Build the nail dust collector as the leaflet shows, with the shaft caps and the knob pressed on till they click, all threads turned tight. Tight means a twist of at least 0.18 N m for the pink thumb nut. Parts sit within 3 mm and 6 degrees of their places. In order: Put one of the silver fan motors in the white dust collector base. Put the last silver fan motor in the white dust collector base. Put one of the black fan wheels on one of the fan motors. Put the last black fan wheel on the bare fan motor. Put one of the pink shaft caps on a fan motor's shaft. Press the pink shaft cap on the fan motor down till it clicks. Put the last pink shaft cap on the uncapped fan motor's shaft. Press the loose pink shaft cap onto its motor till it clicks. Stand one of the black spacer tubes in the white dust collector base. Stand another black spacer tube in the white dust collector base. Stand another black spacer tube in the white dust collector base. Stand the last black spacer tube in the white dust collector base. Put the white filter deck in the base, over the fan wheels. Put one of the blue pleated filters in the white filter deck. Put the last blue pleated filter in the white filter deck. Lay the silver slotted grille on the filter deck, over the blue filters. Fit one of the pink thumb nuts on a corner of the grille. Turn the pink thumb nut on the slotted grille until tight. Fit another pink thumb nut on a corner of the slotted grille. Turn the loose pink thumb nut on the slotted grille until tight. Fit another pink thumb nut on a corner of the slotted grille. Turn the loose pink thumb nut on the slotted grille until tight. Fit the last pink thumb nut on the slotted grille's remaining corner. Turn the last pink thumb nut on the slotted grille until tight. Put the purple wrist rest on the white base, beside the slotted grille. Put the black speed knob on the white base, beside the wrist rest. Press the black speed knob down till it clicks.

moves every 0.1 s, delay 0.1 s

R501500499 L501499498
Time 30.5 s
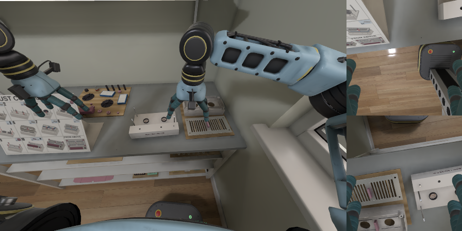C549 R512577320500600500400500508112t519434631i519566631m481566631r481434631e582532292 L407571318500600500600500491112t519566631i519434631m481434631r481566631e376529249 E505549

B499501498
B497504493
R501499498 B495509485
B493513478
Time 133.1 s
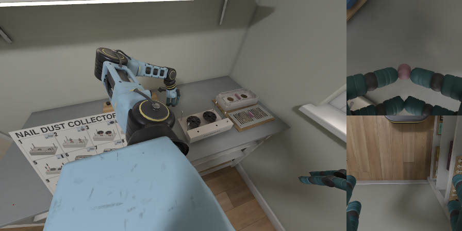C549 R586576252500600500470500595112t519434631i519566631m481566631r481434631e586532176 L503634392516599495535499594011t518513609i519486609m481493609r481508609e447546345 E572549

L544463458499506500500
L546470454499506499500
L548481450499507499500
L547491447500507499500
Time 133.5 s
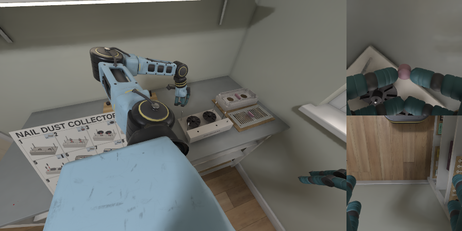C549 R586576253500600500470500595112t519434631i519566631m481566631r481434631e586532177 L519622377516598493542499591011t518513609i519486609m481493608r481508609e446545344 E572549

L544504446499507500500
L538514448499506500500
L528521458499505499500
L517523469
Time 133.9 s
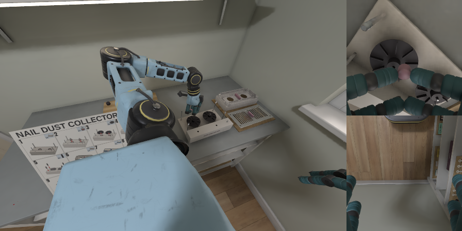C549 R586576253500600500470500595112t519434631i519566631m481566631r481434631e586532177 L531624362515599492548500588011t518513609i519486609m481493608r481508609e451546348 E572549

L508516482
L502509491
hold
hold
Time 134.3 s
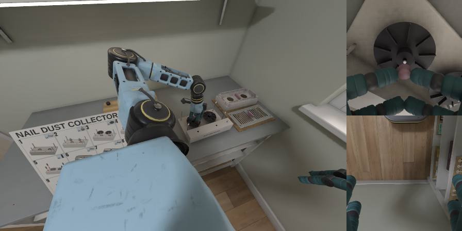C549 R586576253500600500470500595112t519434631i519566631m481566631r481434631e586532177 L534629356516598491550500587011t518513609i519486609m481493608r481508609e455547350 E572549

L500499499
hold
L500500499
L500504500
L500507500
L500508500
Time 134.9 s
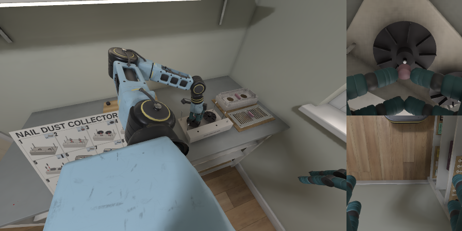C549 R586576253500600500470500595112t519434631i519566631m481566631r481434631e586532177 L534630356516598491550500587011t518513609i519486609m481493608r481508609e455548350 E572549

L500508499
L499507499
L499506499
hold
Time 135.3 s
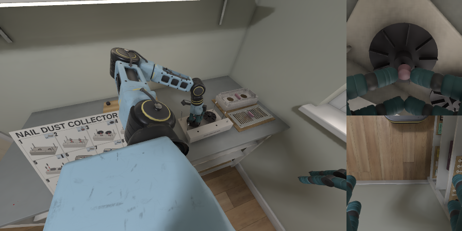C549 R586576253500600500470500595112t519434631i519566631m481566631r481434631e586532177 L534633356516598491550500587010t518513609i519486609m481493608r481508609e456548351 E572549

hold
L500500499500500499500
hold
hold
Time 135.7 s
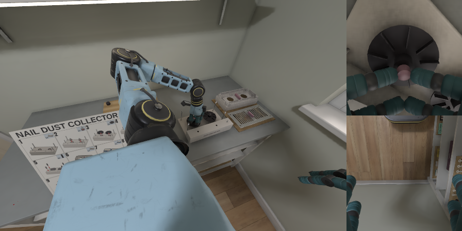C549 R586576253500600500470500595112t519434631i519566631m481566631r481434631e586532177 L534634356516598491550500587011t518513609i519486609m481493608r481508609e456548351 E572549

hold
Lt500499500i500501500
Lt500501500i500499500m500499500r500501500
Lt500504500i500497500m500496500r500504500
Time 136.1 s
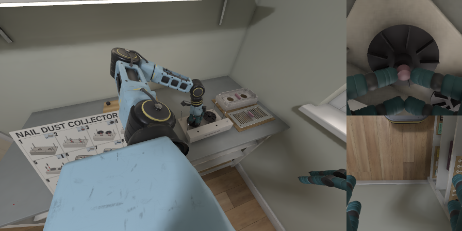C549 R586576253500600500470500595112t519434631i519566631m481566631r481434631e586532177 L535634356517598491550500587011t518513609i519486609m481493608r481508609e456548351 E572549

Lt500506500i500494500m500494500r500506500
Lt500507500i500493500m500489501r500510501
Lt500503500i500496500
Li500499500r500506500
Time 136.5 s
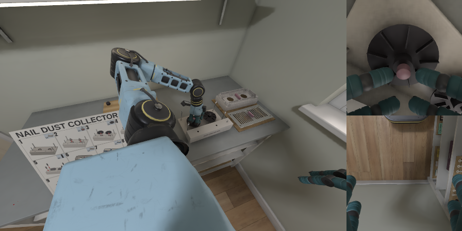C549 R586576253500600500470500595112t519434631i519566631m481566631r481434631e586532177 L535634356517598491550500587023t518520609i519481609m481486609r481514609e456548351 E572549

L499498498500500501500t500499500m500497500
L499497498501500503500
L499495499504500507500i500501500r500501500
L499493499506500510500
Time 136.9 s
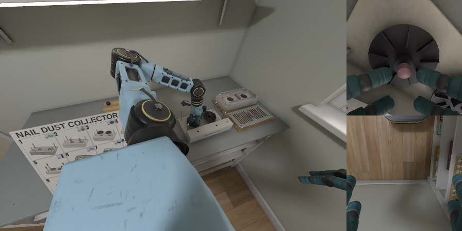C549 R586576253500600500470500595112t519434631i519566631m481566631r481434631e586532177 L534633356515599492550500587023t518519609i519480609m481481609r481519609e456548351 E572549

L499492500507500511500
L500492499506500510500
L499494499505500508500
hold
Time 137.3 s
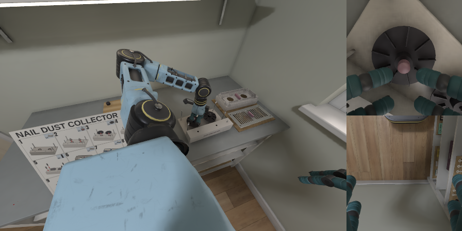C549 R586576253500600500470500595112t519434631i519566631m481566631r481434631e586532177 L534631357503600498550500587022t518519609i519481609m481481609r481519609e460549352 E572549

L499498499
hold
hold
Lt500495500i500505500m500505500r500495500
hold
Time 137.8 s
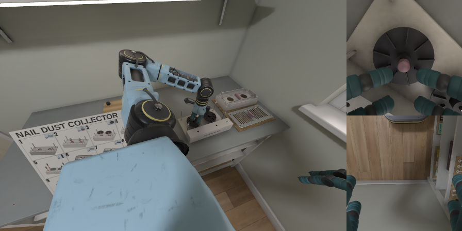C549 R586576253500600500470500595112t519434631i519566631m481566631r481434631e586532177 L534631357500600500550500587022t518519609i519481609m481481609r481519609e461550353 E572549

Lt500495500i500505500m500505500r500495500
Lt500495500i500505500m500505500r500495500
Lt500495500i500505500m500505500r500495500
Lt500495500i500505500m500505500r500495500
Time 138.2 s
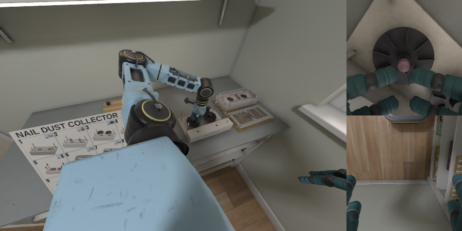C549 R586576253500600500470500595112t519434631i519566631m481566631r481434631e586532177 L534631357500600500550500587009t518513609i519487609m481487609r481513609e461550353 E572549

Lt500495500i500505500m500505500r500495500
Lt500495500i500505500m500505500r500495500
Lt500495500i500505500m500505500r500495500
L499502498t500499499i500502499m500502499r500498499
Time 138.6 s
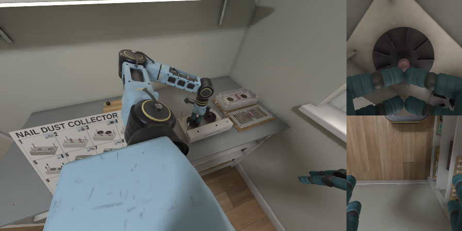C549 R586576253500600500470500595112t519434631i519566631m481566631r481434631e586532177 L534631357500600500550500587000t518507609i519492609m481493609r481508609e461550353 E572549

L499505498t500497498i500504497m500504497r500496497
L499508498i500504498m500503498r500497498
L499509498t500498499i500503498
L499509499
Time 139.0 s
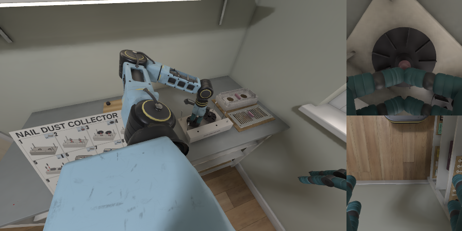C549 R586576253500600500470500595112t519434631i519566631m481566631r481434631e586532177 L534633356500600500550500587000t518505609i519494609m481494609r481506609e462550353 E572549

L499511499t500494496i500509494m500509493r500491493
L499513500t500490492i500515487m500516486r500484486
L499514500t500488491i500518484m500518482r500482482
Lt500489493i500517487r500483483
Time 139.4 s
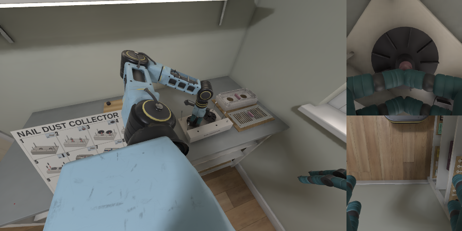C549 R586576253500600500470500595112t519434631i519566631m481566631r481434631e587532178 L534634357500600501550499587000t518504605i519495605m481495608r481505608e463551354 E572549

hold
L500501501500500500500t500490495
hold
hold
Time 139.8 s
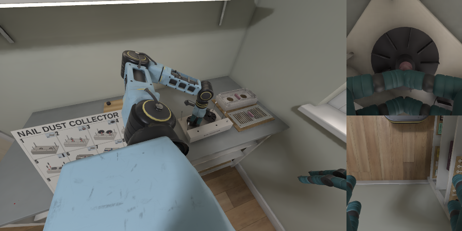C549 R586576253500600500470500595112t519434631i519566631m481566631r481434631e587532178 L534634357499600502550499587000t518504605i519495605m481495608r481505608e464551355 E572549

hold
hold
L499502500t500490493
L499501500t500491493r500484484
Li500516487m500516484r500485484
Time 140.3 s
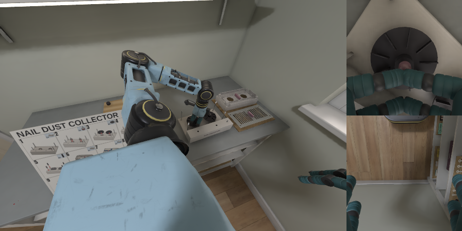C549 R586576253500600500470500595112t519434631i519566631m481566631r481434631e586532177 L534634357499600502550499587000t518504606i519494606m481495608r481505608e463551354 E572549

L499500499t500492492i500515486m500515483
L499499499t500493492m500514483r500486484
L499497499t500492493m500514484
L498487500500499500500t500497496i500509492m500509490r500492490
L496476502500497499500t500507502i500496500m500496499r500505499
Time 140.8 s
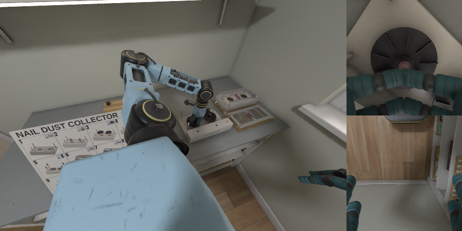C549 R586576253500600500470500595112t519434631i519566631m481566631r481434631e586532177 L534633356499600501550499587000t518504606i519495606m481495607r481505607e463551353 E572549

L489471510500487499500t500514503i500486503m500486502r500514502
L480473521499476499500t500514503i500485503m500485503r500514503
L470476534499465498500i500488503m500488503
R499500499 L462478542499458498500t500504501
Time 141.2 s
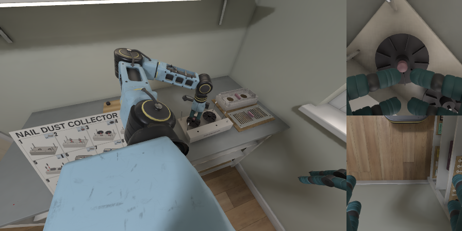C549 R586576253500600500470500595112t519434631i519566631m481566631r481434631e586532177 L531626360500600501539499592013t518516608i519486608m481486608r481514607e458548352 E572549

L456480544499454498500i500499501m500499501r500502501
L452482544500452498500e472489481
L449485542500452498500e472493480
L446489539501452498500t500499500e475492480
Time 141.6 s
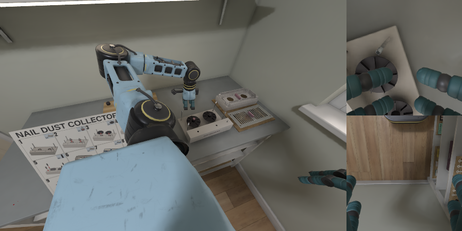C549 R586576253500600500470500595112t519434631i519566631m481566631r481434631e586532177 L518619374503600500490500599023t518520609i519481609m481481609r481519609e448543345 E572549

L442494535501452498500e476491479
L439498529502451498500e477492478
L436502522502451498500e477492476
L435506515502452499500
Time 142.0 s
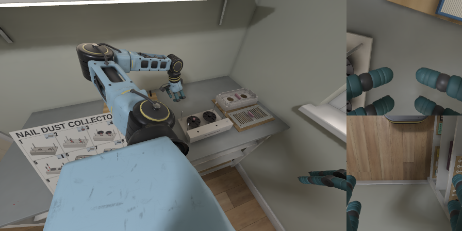C549 R586576253500600500470500595112t519434631i519566631m481566631r481434631e586532177 L500617387505600503439501579021t518519609i519481609m481481610r481519609e440541338 E572549

L433510506502452499500
L433513500503452500500
L433515494503452500500
L434515489503452500500
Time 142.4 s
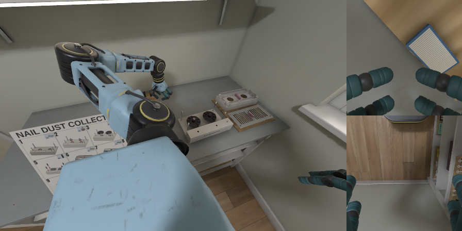C549 R586576253500600500470500595112t519434631i519566631m481566631r481434631e586532177 L478620391503600507406501534021t518519609i519481609m481481610r481519609e432538330 E572549

L435516484503452500500
L436516481503452501500
L437516479502452501500
L438516477502452502500e501479487
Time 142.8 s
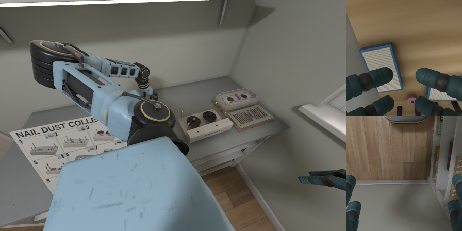C549 R586576253500600500470500595112t519434631i519566631m481566631r481434631e587532177 L457625387498599511402501480021t518519609i519481609m481481610r481519609e427534320 E572549

L439516476502452502500e510471497
L439516476502452503500e518467508
L439516476502452503500e521472514
L441516477501455503500e522481520
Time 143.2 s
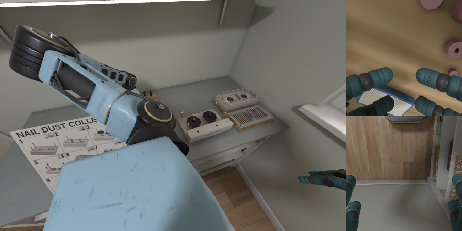C549 R586576253500600500470500595112t519434631i519566631m481566631r481434631e587532177 L437631380491599510427500431021t518519609i519481609m481481610r481519609e429526318 E572549

L450515480501465502500e517490518
L462513485501478502500
L477509490501489501500
hold
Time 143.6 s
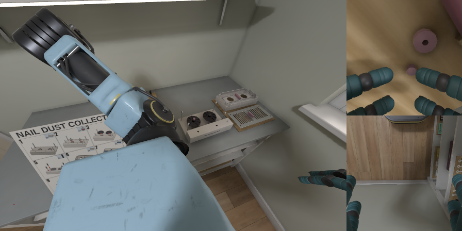C549 R586576253500600500470500595112t519434631i519566631m481566631r481434631e587532177 L418637373485599506464500407021t518519609i519481609m481481610r481519609e434523323 E572549

hold
hold
hold
L496507502
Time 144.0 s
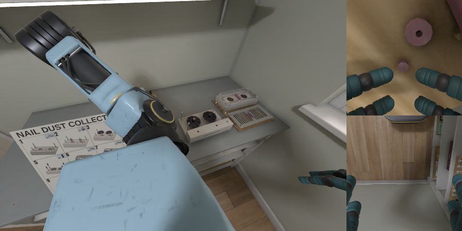C549 R586576253500600500470500595112t519434631i519566631m481566631r481434631e587532177 L417638372484599506466500406021t518519609i519481609m481481610r481519609e434523323 E572549

L493513503
L493517503
L495516501500500501500
L498511500
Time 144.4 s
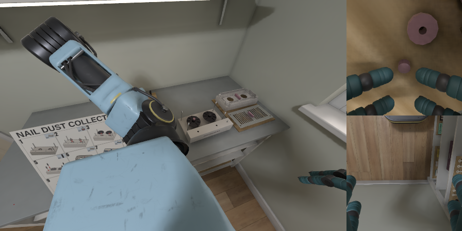C549 R586576253500600500470500595112t519434631i519566631m481566631r481434631e587532177 L415642373484599505466500406021t518519609i519481609m481481610r481519609e433526325 E572549

hold
Li500499500
Lt500495500i500505500m500506499r500495500
hold
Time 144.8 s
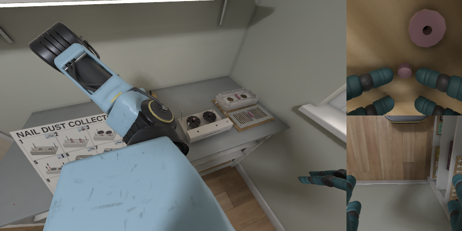C549 R586576253500600500470500595112t519434631i519566631m481566631r481434631e586532177 L414644374484598505466500406021t518518609i519482609m481481610r481519609e433528326 E572549

Lr500495500
Lt500496501i500504501m500505500r500495500
Lt500501501i500499501m500505500r500495500
Lr500495500
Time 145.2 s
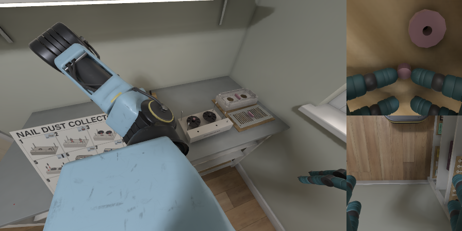C549 R586576253500600500470500595112t519434631i519566631m481566631r481434631e586532177 L414644373484599505466500406011t518514608i519486608m481487609r481514609e434528326 E572549

Lm500505500r500495500
Lm500505501r500495500
L500501499m500505500r500495500
Lt500500501i500500501m500500499r500499499
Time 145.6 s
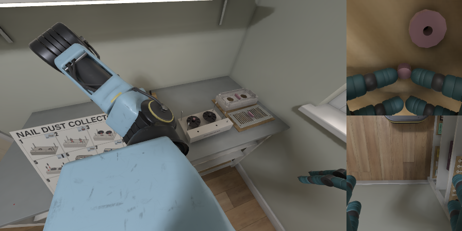C549 R586576253500600500470500595112t519434631i519566631m481566631r481434631e586532177 L414644373484599505466500406012t518514608i519486608m481492609r481509609e434528326 E572549

Li500501500m500500498
Lt500499500i500502500r500499498
Lm500501499
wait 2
L500490499
L503480500
L515476503
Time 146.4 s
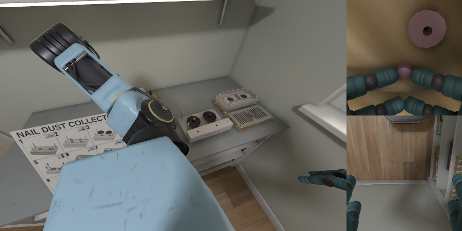C549 R586576253500600500470500595112t519434631i519566631m481566631r481434631e587532177 L415644373484599505466500406011t518514608i519486608m481493608r481507608e434528326 E572549

L529479505500501500500
L545483508500506500500
L557485511500513499500
L563486512500521499500
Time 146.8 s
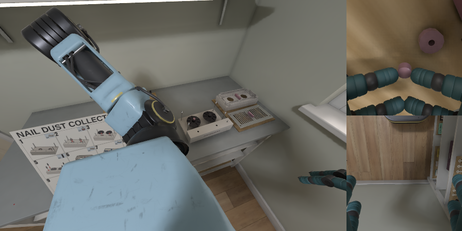C549 R586576253500600500470500595112t519434631i519566631m481566631r481434631e587532177 L423637375483598506465500406011t518514609i519487609m481493608r481507608e437521326 E572549

L566487511500528499500
L567487509500532499500
L567486507500534499500
L567486506500534500500
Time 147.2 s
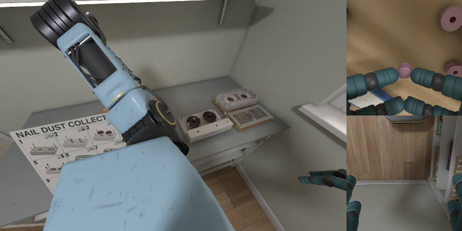C549 R586576253500600500470500595112t519434631i519566631m481566631r481434631e586532177 L444632379486598510440499420011t518514609i519487609m481493608r481507608e443516329 E572549

L566486505500534500500
L567486503500534499500
L567486501500534499500
L567486499500534499500
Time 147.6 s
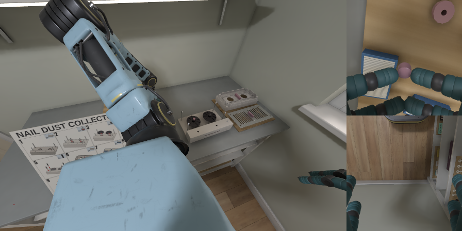C549 R586576253500600500470500595112t519434631i519566631m481566631r481434631e586532177 L469627381491598515412499453011t518514609i519487609m481493608r481507608e447515331 E572549

L567487497500534499500
L567488495500534499500
L567489493500534499500
L567491492500534499500
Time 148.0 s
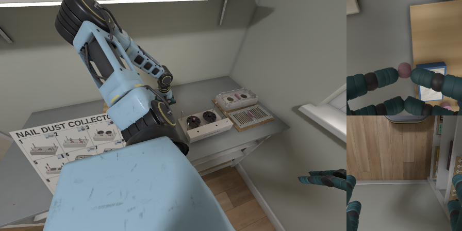C549 R586576253500600500470500595112t519434631i519566631m481566631r481434631e586532177 L489624381496599517401499485011t518514609i519487609m481493608r481507608e449516334 E572549

L567492490500534499500
L567495489500534499500
L567497488500534499500
L567500488500534499500
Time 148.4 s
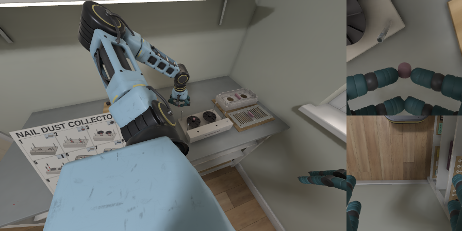C549 R586576253500600500470500595112t519434631i519566631m481566631r481434631e586532177 L514621378504599516404499529011t518514609i519487609m481493608r481507608e455525343 E572549

L567502488500533499500
L567505488500533499500
L567508489501533499500
L566511490501533498500
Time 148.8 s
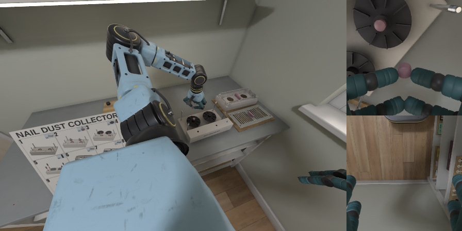C549 R586576253500600500470500595112t519434631i519566631m481566631r481434631e586532177 L534622375509599513419499559011t518514609i519487609m481493608r481507608e461535350 E572549

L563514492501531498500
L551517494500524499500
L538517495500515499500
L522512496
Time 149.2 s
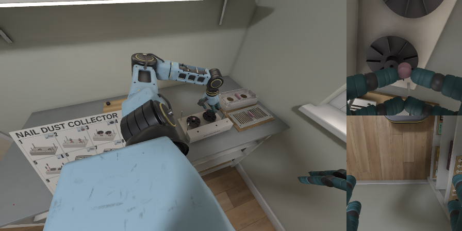C549 R586576253500600500470500595112t519434631i519566631m481566631r481434631e586532176 L555626372514599509445500584011t518514609i519487609m481493608r481507608e472556356 E572549

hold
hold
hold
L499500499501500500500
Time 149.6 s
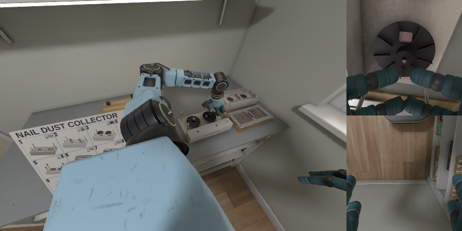C549 R586576253500600500470500595112t519434631i519566631m481566631r481434631e586532177 L560629371515599508450500587009t518513608i519487608m481493608r481507608e477563356 E572549

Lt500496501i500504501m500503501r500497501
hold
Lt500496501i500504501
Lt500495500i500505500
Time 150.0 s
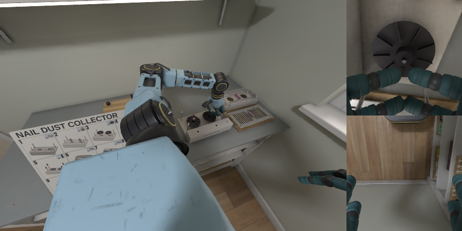C549 R586576253500600500470500595112t519434631i519566631m481566631r481434631e586532177 L560629371515599509450500587004t518510609i519490609m481494610r481507610e477563356 E572549

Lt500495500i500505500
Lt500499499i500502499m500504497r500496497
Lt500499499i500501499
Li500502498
